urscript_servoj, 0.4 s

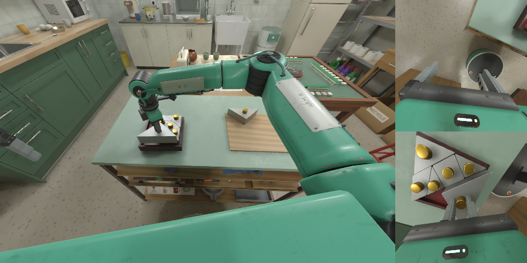R joints 97 4 -99 86 -83 82 -32, 547 106 116, 0 1 -100, -92 -39 0, 25. L joints 103 90 -79 127 -75 109 -140, 369 446 249, 0 0 -100, 0 -100 0, 110. Torso joints 546. Base. Camera 131 -9 553, 64 -10 -76, -15 -99 0
servoj([1.6940, 0.0677, -1.7197, 1.5034, -1.4408, 1.4315, -0.5576]) # right
rq_move(197) # right
servoj([1.8051, 1.5787, -1.3811, 2.2247, -1.3071, 1.9051, -2.4510]) # left
rq_move(0) # left
set_torso([0.546])
set_base([0.000, 0.000, 0.0000])

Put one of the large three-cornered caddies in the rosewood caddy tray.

servoj([1.6822, 0.0709, -1.7277, 1.5029, -1.4508, 1.4215, -0.5609]) # right
rq_move(254) # right
set_base([0.000, 0.000, -0.0001])
